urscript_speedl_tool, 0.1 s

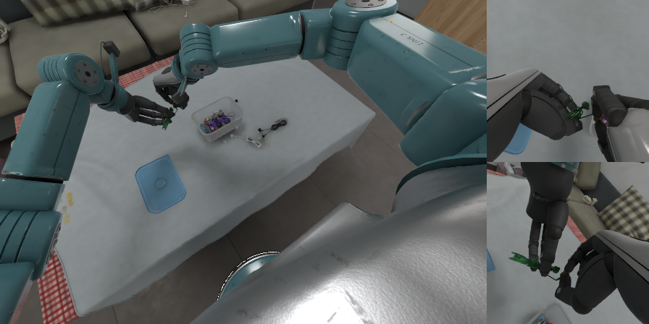R -200 399 383, -10 100 1, -86 -9 50, 0, tips 18 35 106, 19 56 108, 6 44 67. L -223 412 352, 77 60 22, 63 -76 -14, 12, tips 15 -31 125, 21 -59 125, 4 -56 125. Camera 566, 0 90 44, 100 0 0

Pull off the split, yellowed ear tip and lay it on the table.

speedl(in_tool([-0.190, -0.081, 0.045, 0.08, -0.12, 0.19]), a=5) # right
rq_move(255) # right
set_thumb([0.000, 0.000, 0.000]) # right
set_index([0.000, 0.000, 0.000]) # right
set_middle([0.000, 0.000, 0.000]) # right
speedl(in_tool([0.000, 0.000, 0.000, 0.00, 0.00, 0.00]), a=5) # left
rq_move(255) # left
set_thumb([0.000, 0.000, 0.000]) # left
set_index([0.000, 0.000, 0.000]) # left
set_middle([0.000, 0.000, 0.000]) # left
